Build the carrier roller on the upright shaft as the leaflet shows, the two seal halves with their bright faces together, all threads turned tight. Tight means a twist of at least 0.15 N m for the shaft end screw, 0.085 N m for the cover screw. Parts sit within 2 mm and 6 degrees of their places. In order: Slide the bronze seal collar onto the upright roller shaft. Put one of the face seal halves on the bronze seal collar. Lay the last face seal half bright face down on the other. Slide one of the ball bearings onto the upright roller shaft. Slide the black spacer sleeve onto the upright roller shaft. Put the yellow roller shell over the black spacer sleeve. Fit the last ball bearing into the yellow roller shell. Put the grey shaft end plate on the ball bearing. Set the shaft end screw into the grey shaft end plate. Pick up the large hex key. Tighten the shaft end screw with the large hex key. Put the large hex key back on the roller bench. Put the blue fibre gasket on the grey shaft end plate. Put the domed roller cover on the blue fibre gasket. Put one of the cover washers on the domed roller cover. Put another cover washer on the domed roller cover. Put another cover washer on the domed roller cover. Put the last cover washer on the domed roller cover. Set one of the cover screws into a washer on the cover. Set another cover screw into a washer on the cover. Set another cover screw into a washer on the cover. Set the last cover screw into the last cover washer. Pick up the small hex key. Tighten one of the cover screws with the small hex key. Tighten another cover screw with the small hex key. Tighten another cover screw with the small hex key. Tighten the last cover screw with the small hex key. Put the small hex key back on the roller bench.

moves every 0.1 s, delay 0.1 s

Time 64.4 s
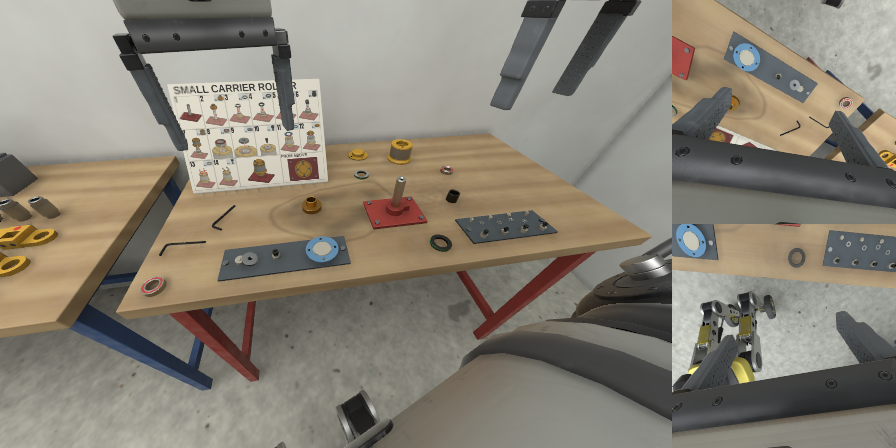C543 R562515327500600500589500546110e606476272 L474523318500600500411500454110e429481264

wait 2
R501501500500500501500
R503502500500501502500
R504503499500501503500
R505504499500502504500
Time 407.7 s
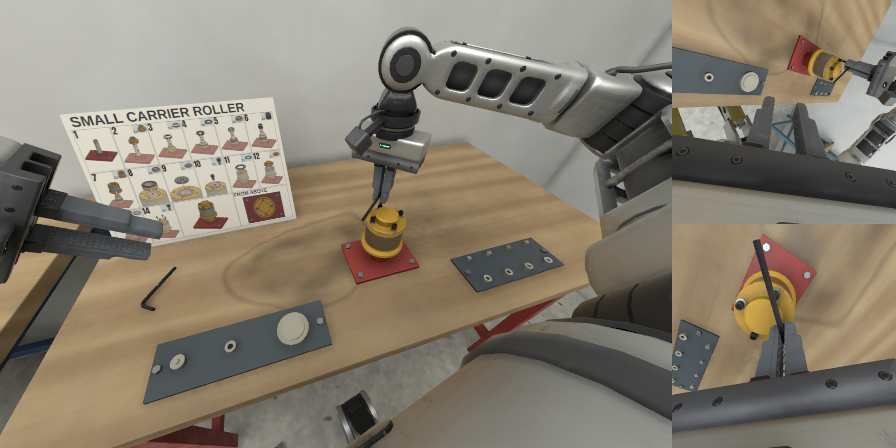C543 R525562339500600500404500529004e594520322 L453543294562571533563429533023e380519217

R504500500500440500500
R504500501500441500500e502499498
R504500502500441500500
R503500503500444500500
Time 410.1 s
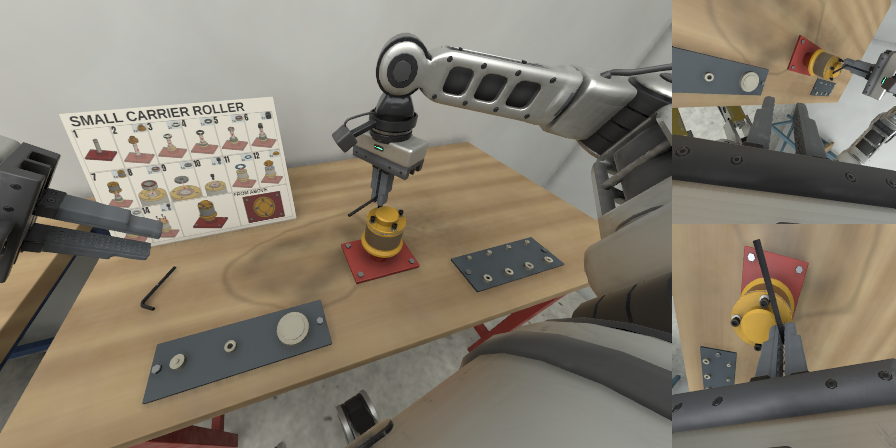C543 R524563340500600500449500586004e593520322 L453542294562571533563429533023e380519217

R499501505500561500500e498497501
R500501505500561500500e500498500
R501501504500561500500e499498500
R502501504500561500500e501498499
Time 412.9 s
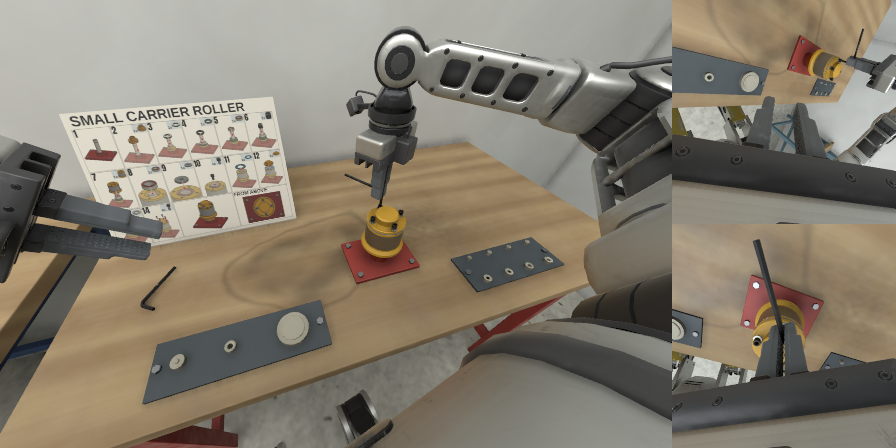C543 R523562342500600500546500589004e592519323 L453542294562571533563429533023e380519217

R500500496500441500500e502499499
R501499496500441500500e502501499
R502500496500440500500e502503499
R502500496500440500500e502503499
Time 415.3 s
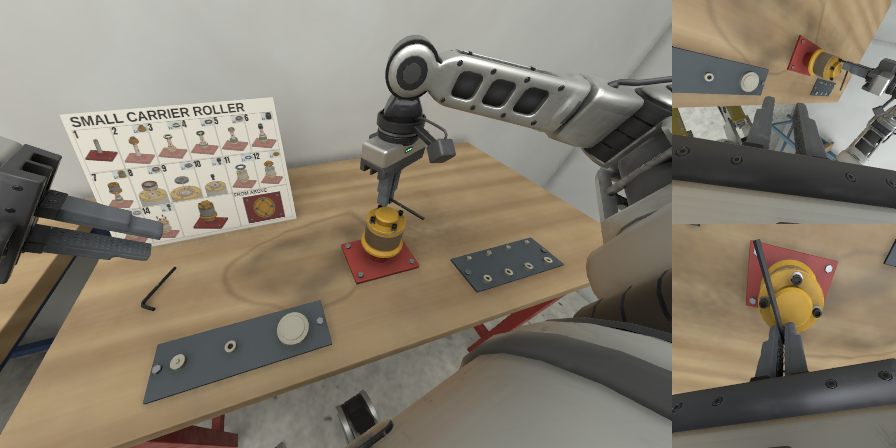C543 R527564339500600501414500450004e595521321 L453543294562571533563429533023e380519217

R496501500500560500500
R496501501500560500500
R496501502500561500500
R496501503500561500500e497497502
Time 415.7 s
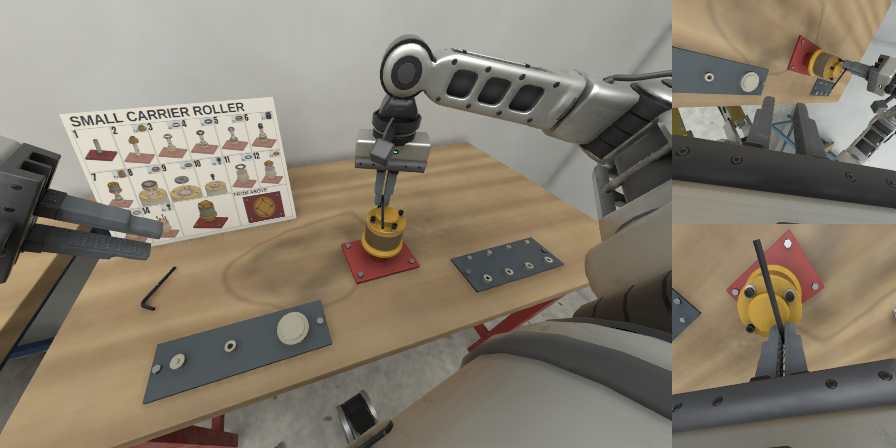C543 R525564339500600500407500535004e594521322 L453542294562571533563429533023e380519217

R497501503500561500500e498495501
R498501504500561500500
R498501504500560500500
R499501505500560500500
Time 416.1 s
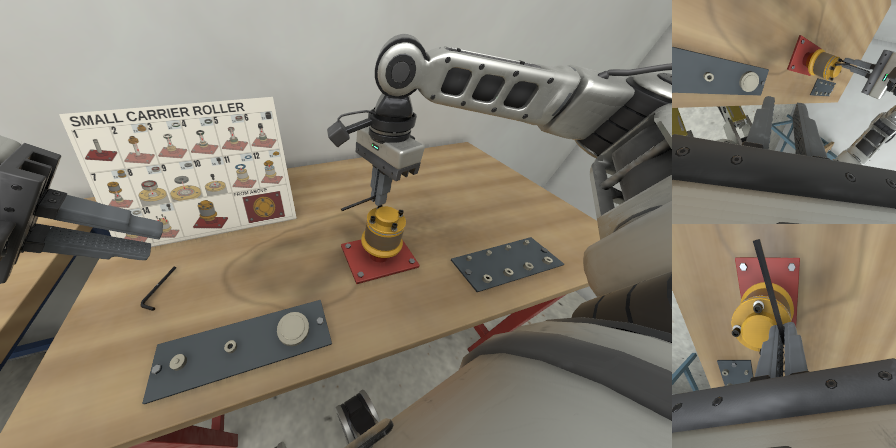C543 R523564340500600500470500595004e592520323 L453542294562571533563429533023e380519217

R500501505500561500500e500498500
R501501504500561500500e501496499
R502501504501560500500
R503501503500560499500
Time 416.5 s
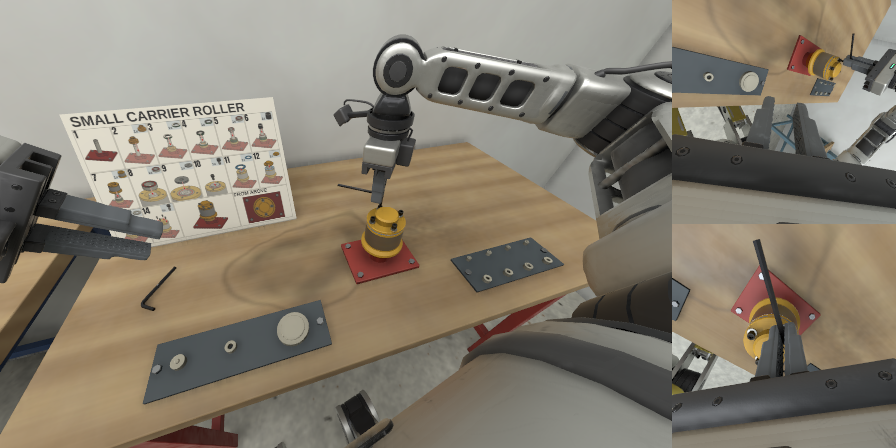C543 R524564342500600500556500583004e592519322 L453543294562571533563429533023e380519217

R504501503500561500500
R504501502500561500500
R504501501500561500500e504497497
R504501500500560500500e503496497
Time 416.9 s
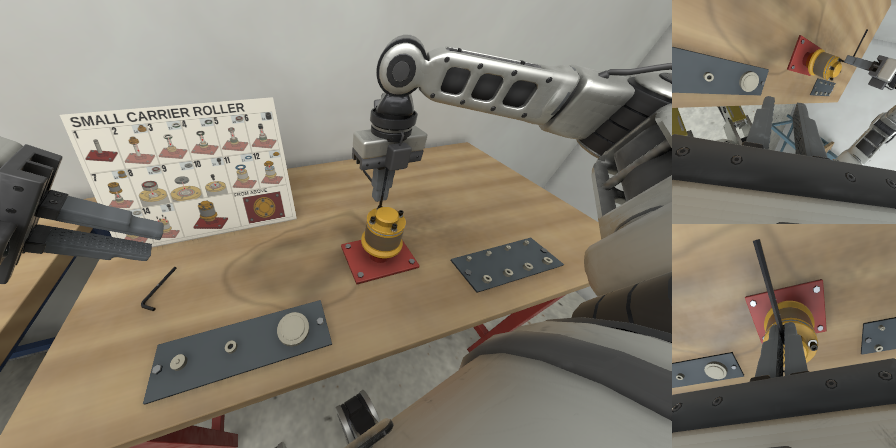C543 R525564343500600500600500508004e594519322 L453543294562571533563429533023e380519217

R504501499501560500500e503498497
R504501498501561500500e503498497
R503501497500558500500
R502501498500543500500
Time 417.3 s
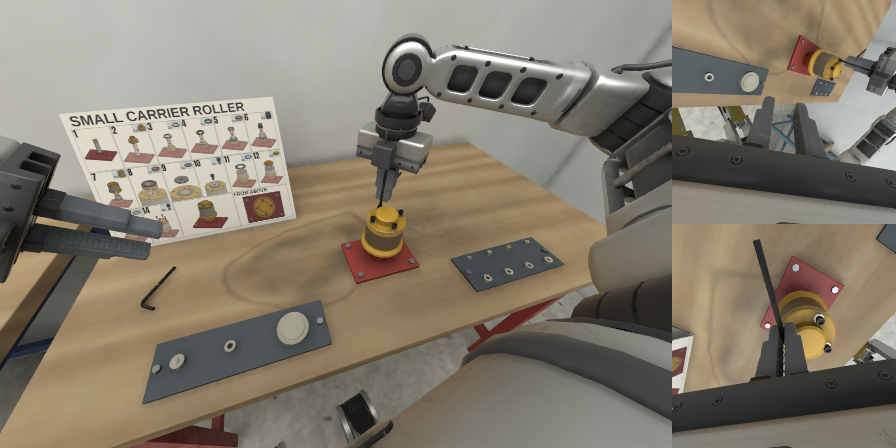C543 R527564342500600500569500428004e595518320 L453542294562571533563429533023e380519217

R501500499500525500500
R500497500500511500500
R500494500500498500500
R499494502500475500500
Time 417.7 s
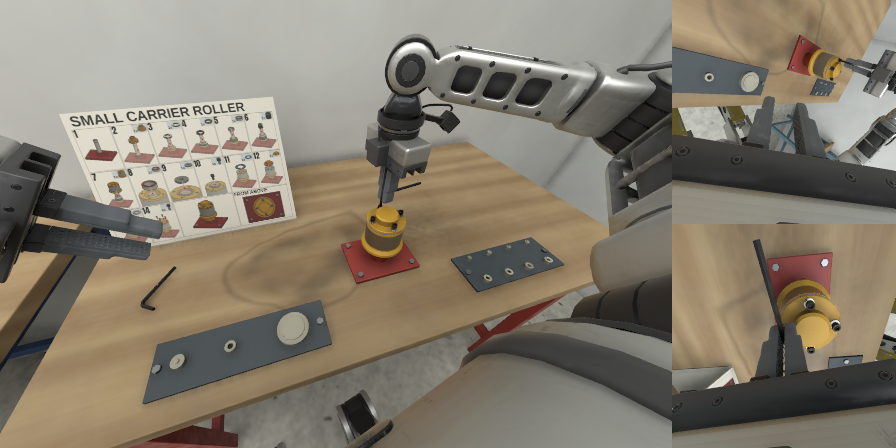C543 R527563342500600500542500409004e596518320 L453542294562571533563429533023e380519217

R497498503500453500500
R496500503500442500500
R497500502500440500500e497499502
R496500501500441500500
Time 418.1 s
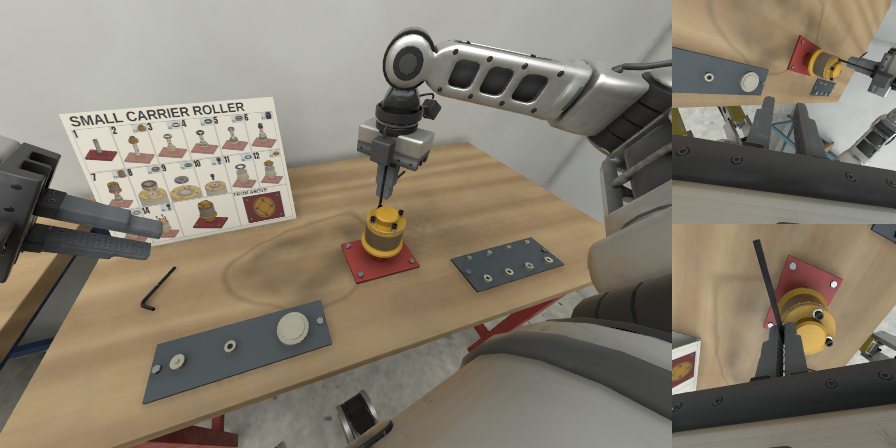C544 R526562343500600500590500457004e594518321 L453542294562571533563429533023e380519217

R495500500500441500500
R496500499500440500500
R497500499500440500500
R497500498500441500500e498498501
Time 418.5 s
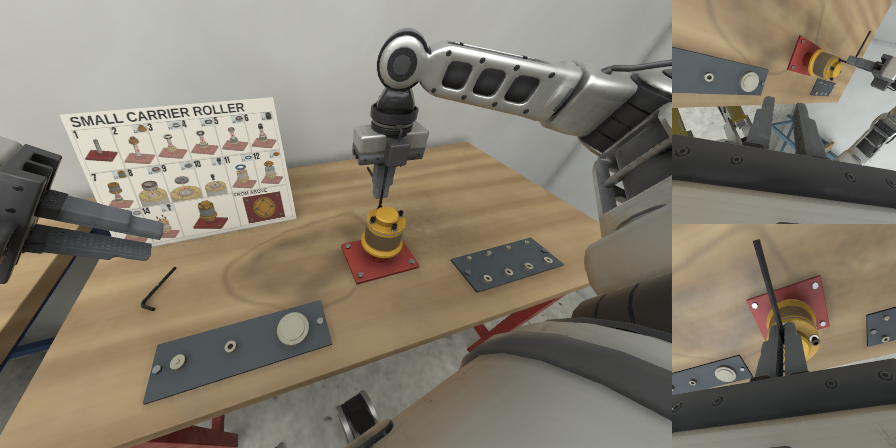C543 R525562343500600500591500542004e593519322 L453543294562571533563429533023e380519217

R497500497500441500500
R497499496500440500500
R499500495500440500500
R500500496500441500500
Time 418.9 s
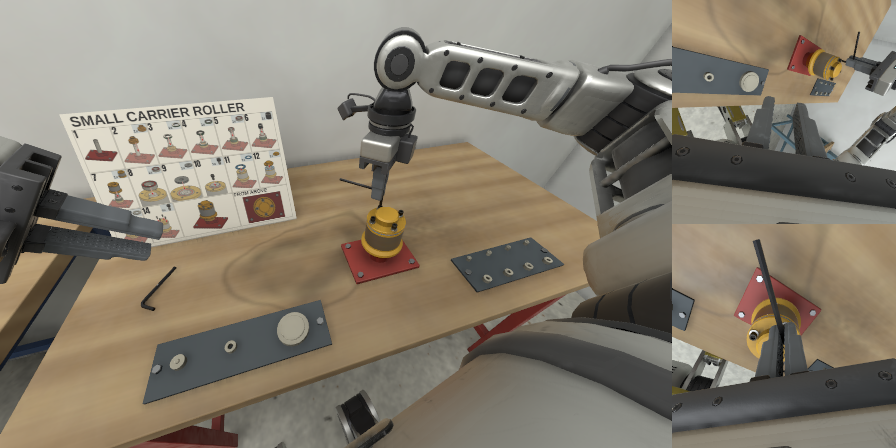C543 R523562341500600500525500597004e592519323 L453542294562571533563429533023e380519217

R501500496500441500500e501499499
R501500496500440500500
R502500496500440500500
R503501497500441500500
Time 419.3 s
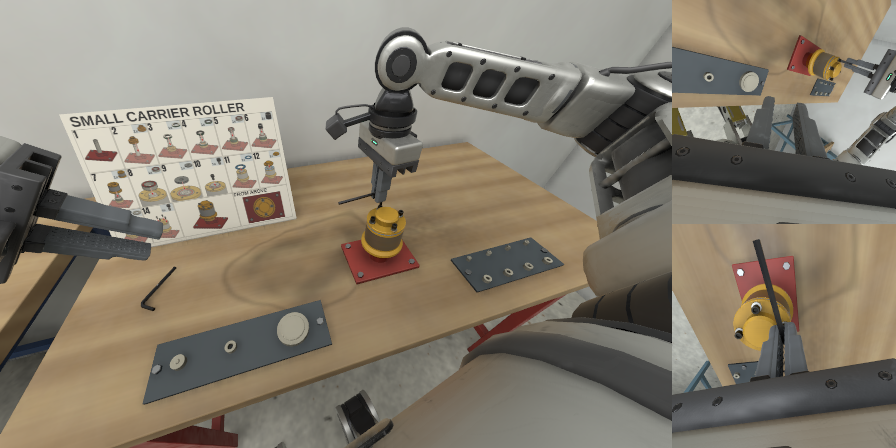C543 R524562339500600500441500581004e593520322 L453542294562571533563429533023e380519217

R504500498500441500500
R504500499500441500500e505500497
R504500500500440500500e502499498
R504500500500440500500e502500498
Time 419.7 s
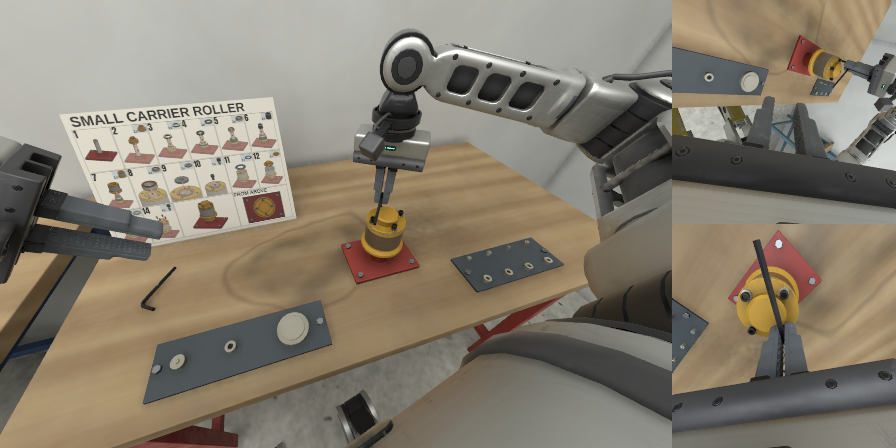C543 R525563339500600500400500507004e594521321 L453543294562571533563429533023e380519217

R504500501500440500500
R504499502500441500500
R504500503500445500500
R502502502500465500500
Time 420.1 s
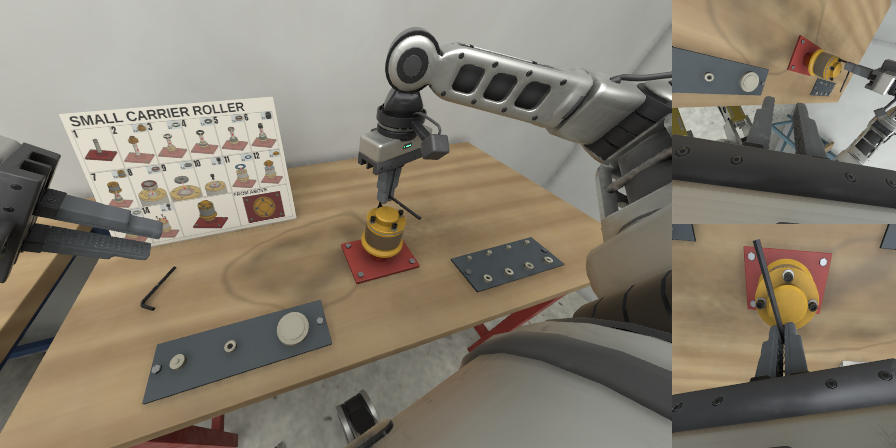C543 R527562339500600500431500428004e595522321 L453542294562571533563429533023e380519217

R500503501
R499504500500500500500
R500504499500505500500
R499504499500514500500
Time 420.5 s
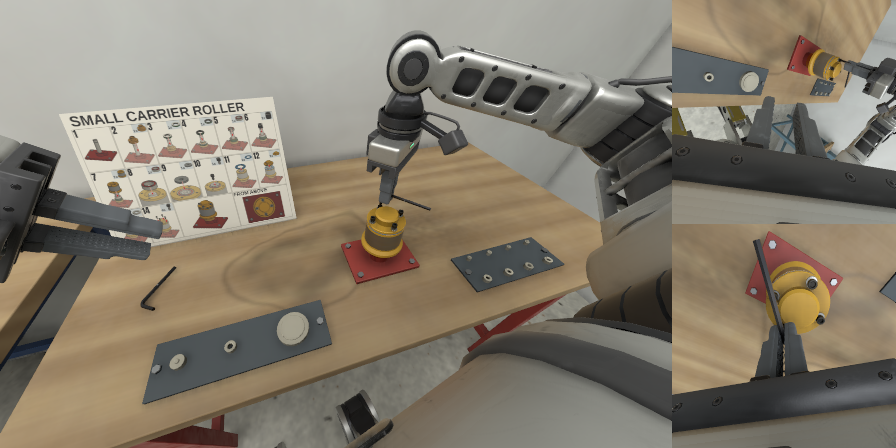C543 R527563340500600500446500416004e596522321 L453542294562571533563429533023e380519217

R499503499500521500500
R499501499500516500500
hold
hold
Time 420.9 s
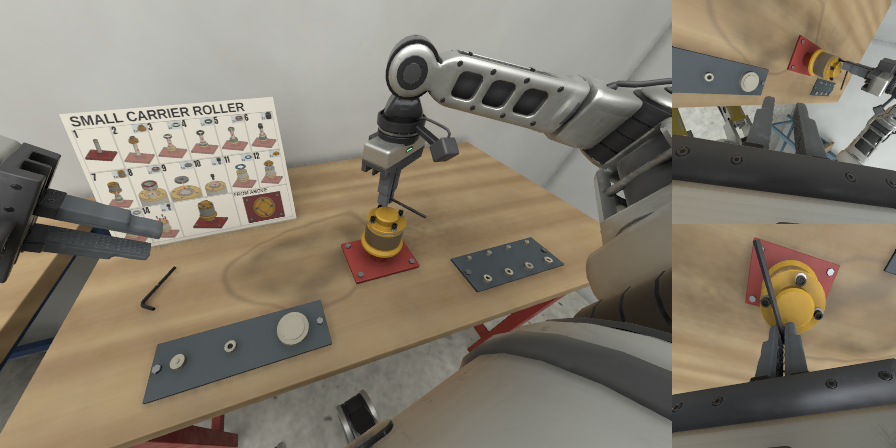C543 R527564339500600500428500430004e595522321 L453542294562571533563429533023e380519217

hold
R499501499500523500500e499496500
R497501499500546500500
R496501499500556500500
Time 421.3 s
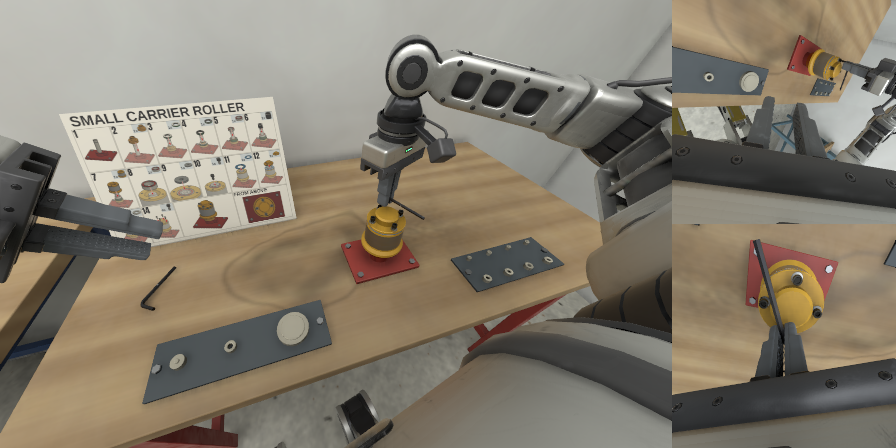C543 R527564339500600501415500448004e595521321 L453542294562571533563429533023e380519217

R496501500500557500500
R496501500500557500500e497498502
R496501501500557500500e497497502
R496501502500556500500e497497502
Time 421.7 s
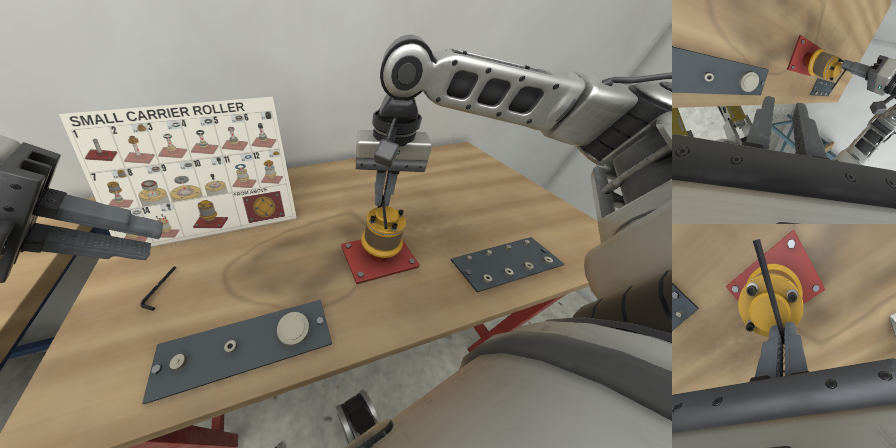C543 R525564339500600500404500528004e594521322 L453542294562571533563429533023e380519217

R497501503500556500500e497498502
R497501503500556500500
R498501504500557500500
R499501504500557500500
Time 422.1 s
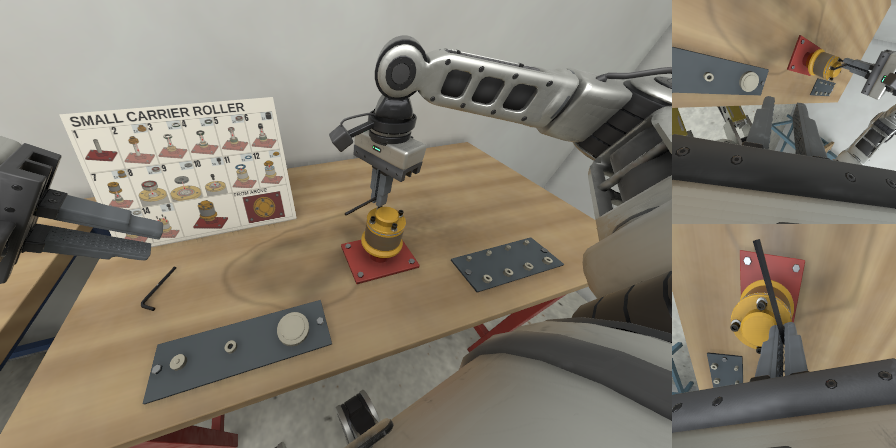C543 R524564340500600500456500590004e592521323 L453542294562571533563429533023e380519217

R500501504500556500500e499496500
R501501504500556500500
R501501504500556500500
R502501504500556500500
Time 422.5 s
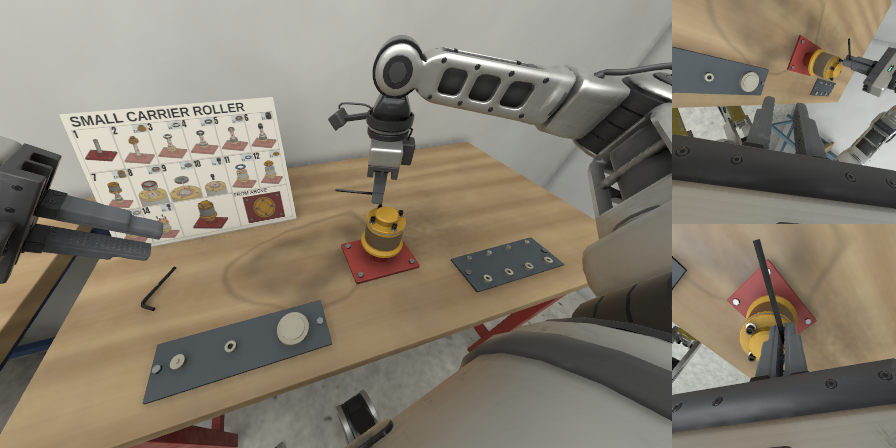C543 R523564342500600500537500593004e592520323 L453542294562571533563429533023e380519217

R503501503500557500500
R503501503500557500500
R504501502500556500500e502498498
R504501501501556500500e504497497
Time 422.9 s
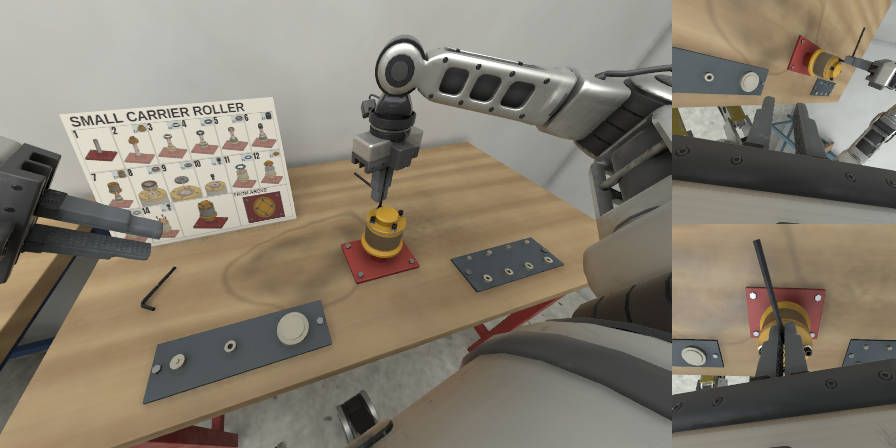C543 R525564343500600499594500534004e593520322 L453542294562571533563429533023e380519217

R504501500501553500500e504498497
R502501500500533500500e501499499
R501501500500512500500
R500501500500502500500
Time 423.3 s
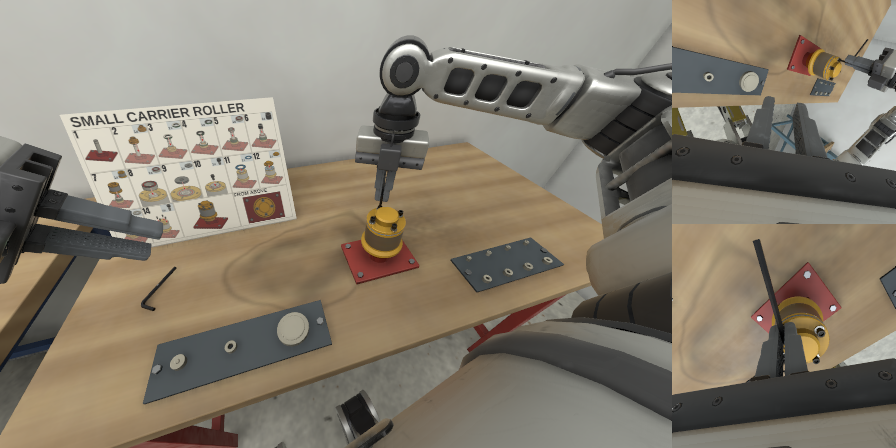C543 R526564343500600500597500475004e594519321 L453543294562571533563429533023e380519217

hold
R500501500500501500507
R500501500500510500500
R501501500500520500500
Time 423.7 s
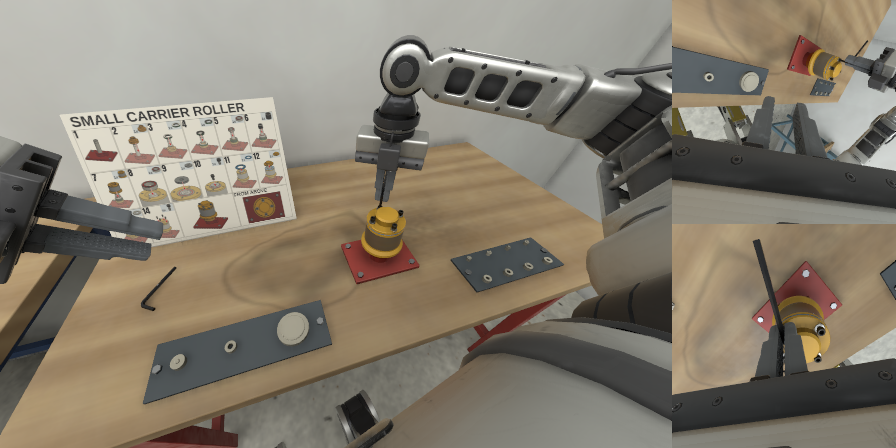C543 R526564343500600500596500472005e594519321 L453543294562571533563429533023e380519217

R501501499500525500500
R501501499500525500500
R501501499500523500500
R501501499500521501500
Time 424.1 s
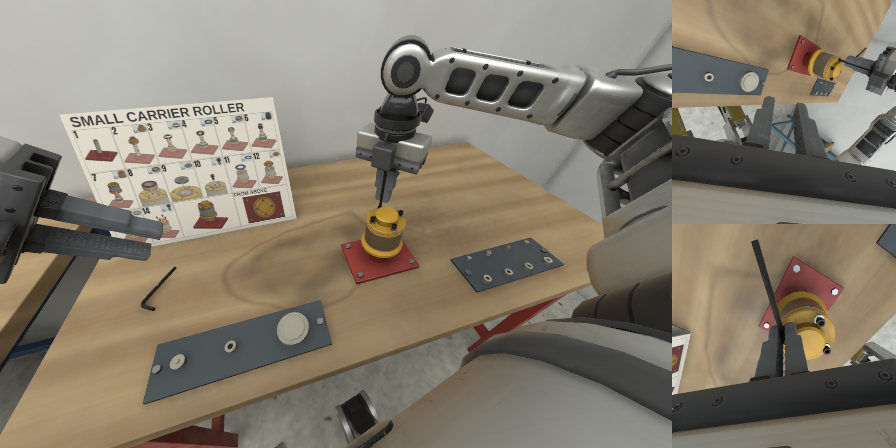C543 R527564343500600500580500440005e595519321 L453543294562571533563429533023e380519217

R501501499500519501500
R501501499500518500500
R500501500500512500500
hold
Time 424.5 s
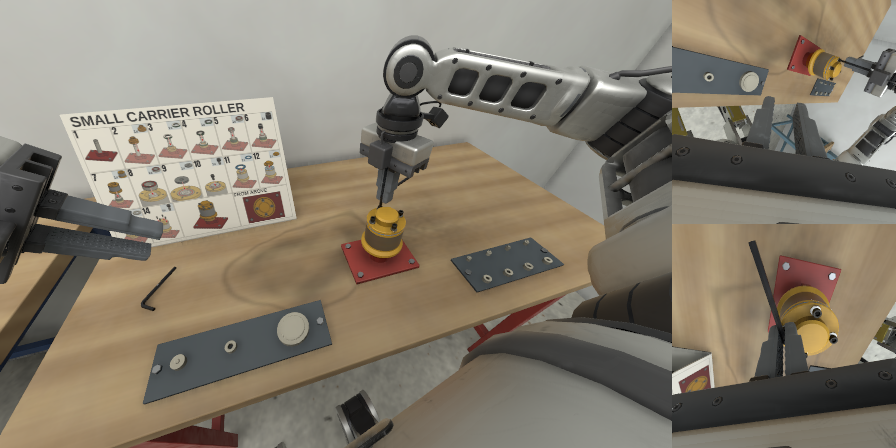C543 R527564342500600500562500421005e595520321 L453543294562571533563429533023e380519217

R500501500500501500507
hold
hold
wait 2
R499500500500496501490
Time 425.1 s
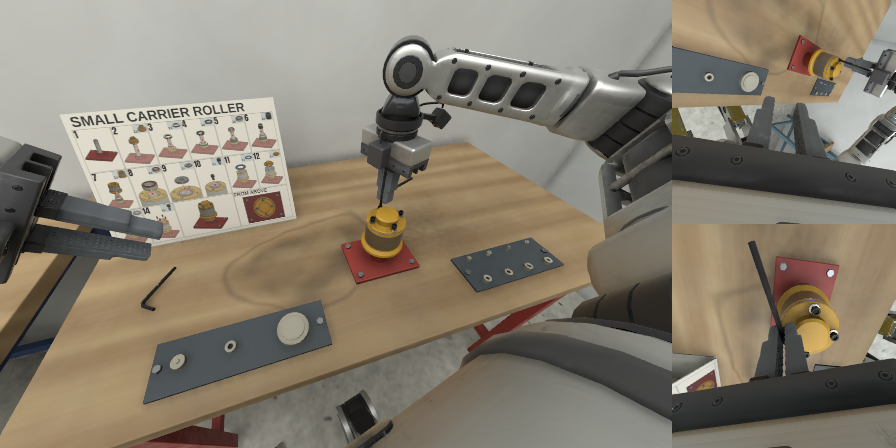C543 R527564342501600500560500420005e595520321 L453543294562571533563429533023e380519217

R499500501500492501500e501497499
R499500501500493500500
R499500500500495500500
R500499500500497500500
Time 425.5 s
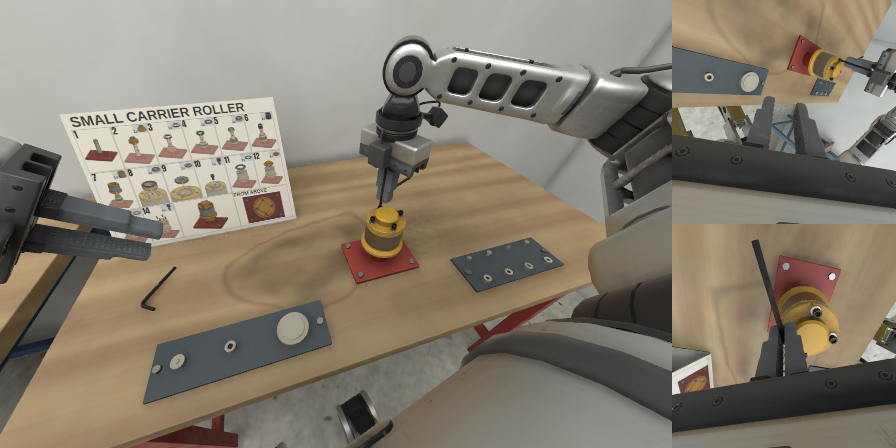C543 R527564342500600500567500426004e595519321 L453542294562571533563429533023e380519217

R500498500500498501500
R500496500500498500500
R500496500500497500500
hold
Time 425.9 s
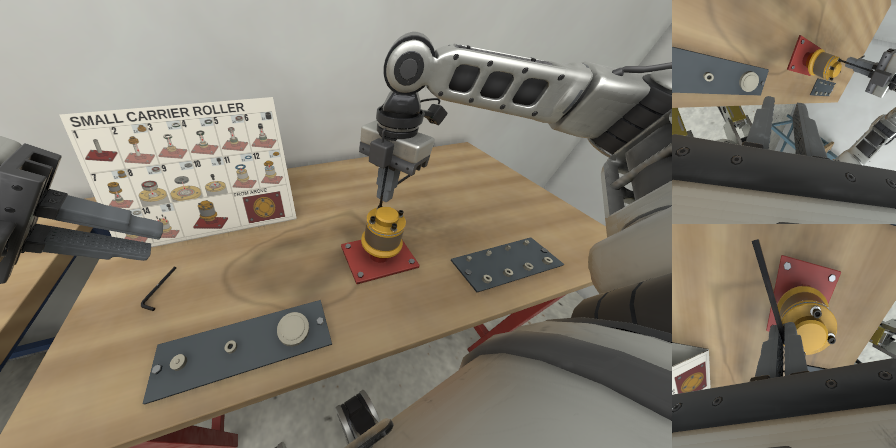C543 R527563342500600500570500429004e595518321 L453542294562571533563429533023e380519217

hold
hold
R500493500
R500487500500497500500
R501489498500482500500
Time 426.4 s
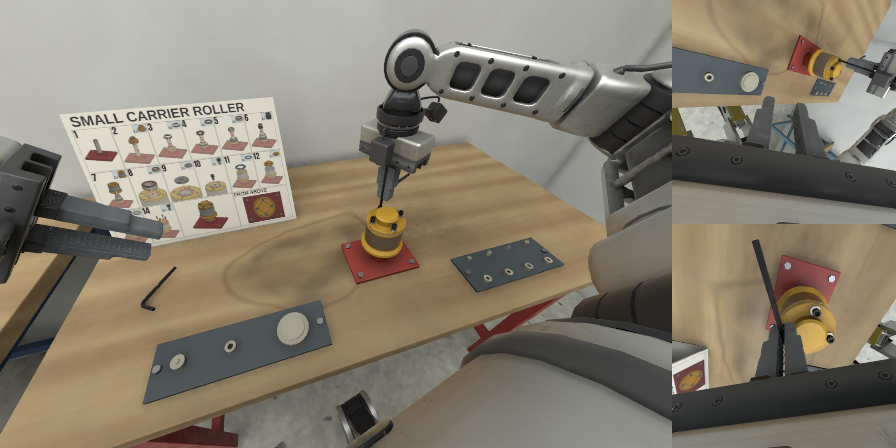C544 R527561342500600500571500429004e595518321 L453542294562571533563429533023e380519217

R502495495500465500500
R503497492500451500500
R503497491500444500500
R503497490500441500500e503499497
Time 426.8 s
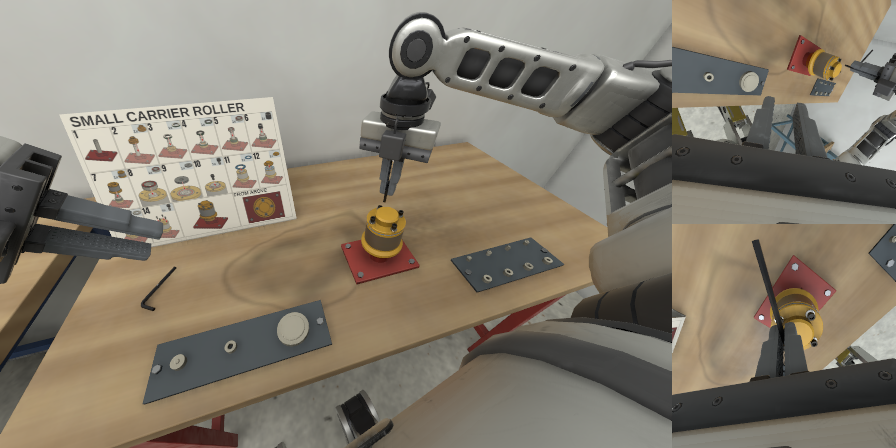C543 R528558340500600500598500478004e596519320 L453542294562571533563429533023e380519217

R503497491500440500500e503498497
R504496491500440500500e503499497
R504497491500441500500e504502497
R504499491500441500500e504503497
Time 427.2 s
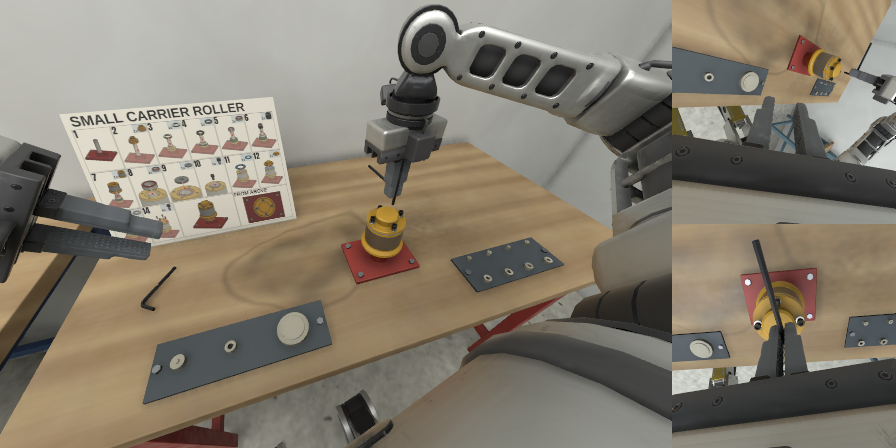C543 R529557336500600500579500561004e598518318 L453542294562571533563429533023e380519217

R503500491500440499500e503502498
R503500491500440500500e503500497
R504501491500440500500
R504502491500440500500
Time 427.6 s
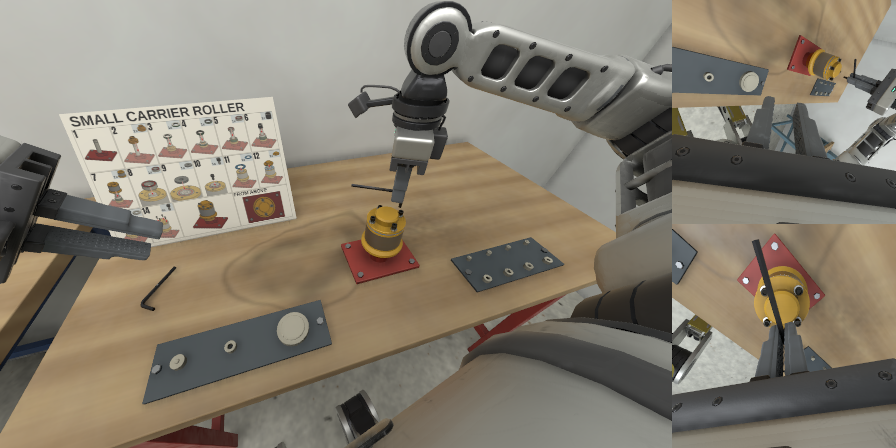C543 R531557332500600500503500600004e600519317 L453542294562571533563429533023e380519217

R503503491500440500500
R503503490500441500500
R504503491500441500500
R504504491500441500500e505500495
